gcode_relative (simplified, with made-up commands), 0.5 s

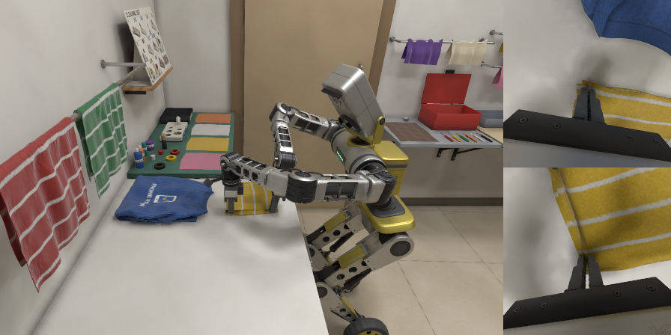R 379 100 796, 18 1 -98, -2 -100 -1, 7. L 538 104 795, 0 0 -100, -2 -100 0, 2. Base. Camera 532 1110 1526, -6 -88 -48, -100 6 2

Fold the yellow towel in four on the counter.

T1 G91 G1 X0.4 Y-2.9 Z22.5 A-0.7 B0.4 C0.0 S1.1
T2 G91 G1 X-0.6 Y-3.0 Z23.2 A0.0 B0.0 C0.0 S1.0
